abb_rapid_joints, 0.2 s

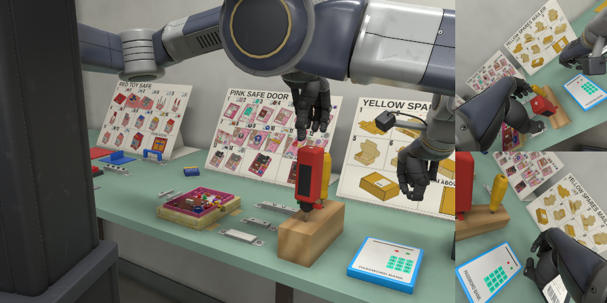R joints 100 79 -104 101 83 -42 -11, 413 -430 130, 0 0 -100, 98 18 0, 5, tips 17 33 106, 18 61 108, 6 43 74, -10 40 66, -22 39 59. L joints -27 83 -75 78 43 -96 76, 375 -241 267, 0 0 -100, -94 35 0, 70, tips 15 -5 124, 21 -89 125, 4 -90 125, -12 -90 122, -27 -88 109. Torso joints 624. Base. Camera -378 -277 428, 93 25 -27, 25 -97 -1
T_ROB_R: MoveAbsJ [100.4,79.4,-103.9,100.6,83.4,-41.8,-10.9], vmax, fine, tool0;
T_ROB_R: g_MoveTo 4.6;
T_ROB_R: Set_thumb [17.3,32.6,106.2];
T_ROB_R: Set_index [17.9,61.4,107.6];
T_ROB_R: Set_middle [6.2,43.2,73.7];
T_ROB_R: Set_ring [-9.5,40.2,65.6];
T_ROB_R: Set_little [-21.5,39.4,59.5];
T_ROB_L: MoveAbsJ [-26.5,82.9,-74.6,78.1,42.9,-96.0,75.7], vmax, fine, tool0;
T_ROB_L: g_MoveTo 69.8;
T_ROB_L: Set_thumb [15.4,-4.8,124.3];
T_ROB_L: Set_index [21.3,-89.5,125.4];
T_ROB_L: Set_middle [3.9,-89.7,125.3];
T_ROB_L: Set_ring [-12.4,-90.1,121.8];
T_ROB_L: Set_little [-27.2,-88.4,109.4];
Set_torso [623.7];
Set_base [0.0,0.0,0.0];

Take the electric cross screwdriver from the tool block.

T_ROB_R: g_MoveTo 4.4;
T_ROB_R: Set_thumb [17.4,32.1,105.9];
T_ROB_R: Set_index [18.2,61.8,107.3];
T_ROB_R: Set_middle [6.1,43.2,73.5];
T_ROB_R: Set_ring [-9.6,40.3,65.2];
T_ROB_R: Set_little [-21.4,39.4,59.6];
T_ROB_L: MoveAbsJ [-26.4,82.6,-74.8,77.4,42.6,-95.1,75.1], vmax, fine, tool0;
T_ROB_L: g_MoveTo 69.6;
T_ROB_L: Set_thumb [15.4,-5.1,124.4];
T_ROB_L: Set_index [21.3,-88.9,125.4];
T_ROB_L: Set_middle [4.3,-90.0,125.3];
T_ROB_L: Set_ring [-12.4,-88.0,121.8];
T_ROB_L: Set_little [-27.6,-89.6,108.7];
Set_base [-0.1,-0.1,0.0];
